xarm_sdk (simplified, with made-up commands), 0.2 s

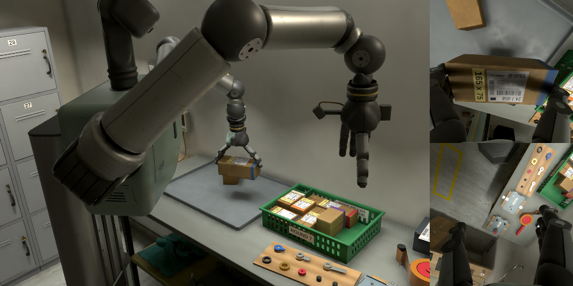R 560 0 477, 0 0 -100, 0 100 0, 126, tips 0 -75 145, 23 74 147, 0 74 147, -23 74 147. L 202 663 163, 0 0 -100, 97 -26 0, 126, tips 0 90 135, 23 -89 136, 0 -90 136, -23 -89 136. Base. Camera 430 -842 869, -19 91 -37, 98 18 -7
right.set_servo_cartesian([560.2, -0.2, 477.2, -179.8, -0.1, 180.0])
right.set_gripper_position(850)
right.move_thumb(0.0, -75.3, 145.1)
right.move_index(23.0, 73.6, 146.7)
right.move_middle(0.0, 73.6, 146.7)
right.move_ring(-23.0, 73.6, 146.7)
left.set_servo_cartesian([202.0, 663.0, 163.0, -180.0, -0.2, 75.2])
left.set_gripper_position(850)
left.move_thumb(0.0, 90.3, 134.9)
left.move_index(23.0, -89.4, 136.1)
left.move_middle(0.0, -89.6, 135.9)
left.move_ring(-23.0, -88.5, 136.4)
base.move(0.0, 0.0, 0.0)

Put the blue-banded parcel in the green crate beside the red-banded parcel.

right.set_servo_cartesian([560.1, -0.7, 477.3, -179.9, -0.1, 180.0])
left.set_servo_cartesian([255.3, 628.2, 165.3, -180.1, 0.0, 84.3])
left.move_thumb(0.0, 83.2, 139.1)
left.move_index(23.0, -86.5, 137.6)
left.move_middle(0.0, -86.5, 137.5)
left.move_ring(-23.0, -82.9, 139.3)
base.move(0.0, -0.1, 0.0)
